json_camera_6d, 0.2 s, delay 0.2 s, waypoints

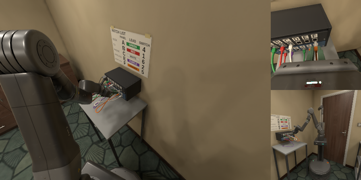R -147 13 760, 60 14 79, 64 52 -57, 12. Base. Head -67 42. Camera 718, 0 -74 -67
{"arm": {"position": [-0.147, 0.013, 0.760], "rotation": [0.488, -0.844, -0.222, 0.637, 0.519, -0.571], "gripper": 0.012}, "base": [0.000, 0.000, 0.000], "head": [-1.177, 0.732]}

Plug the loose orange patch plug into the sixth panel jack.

{"arm": {"position": [-0.141, 0.009, 0.764], "rotation": [0.488, -0.844, -0.223, 0.637, 0.519, -0.569], "gripper": 0.006}, "base": [0.000, 0.000, -0.001], "head": [-1.172, 0.731]}
